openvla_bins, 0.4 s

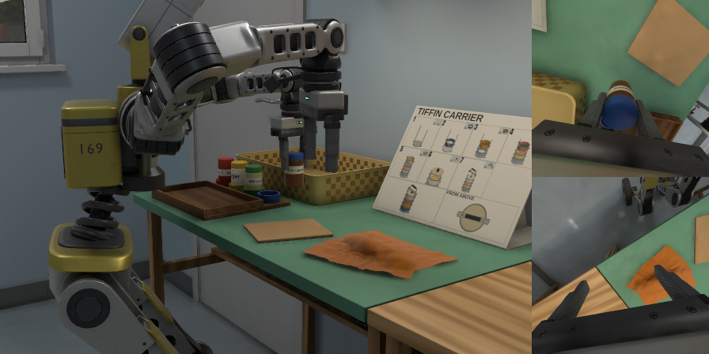R 95 -32 1176, 1 98 20, -23 -20 95, 110. L 71 -34 1689, 1 98 21, -83 12 -54, 47. Base. Camera 446, -1 -98 -20

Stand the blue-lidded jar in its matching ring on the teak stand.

128 128 128 128 128 128 255 92 121 186 128 128 128 85 128 128 128
